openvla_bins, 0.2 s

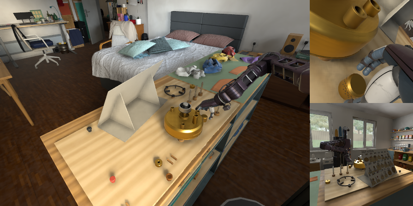R 266 70 818, 1 82 58, -88 -27 40, 50, tips 13 8 105, 20 70 105, 6 71 105, -8 34 56, -18 33 50. Base. Camera 573, -1 -82 -58

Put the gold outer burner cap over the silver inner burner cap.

128 128 128 128 128 128 136 128 132 128 128 124 128 128 124 128 128 128 128 128 128 128 128 128 128
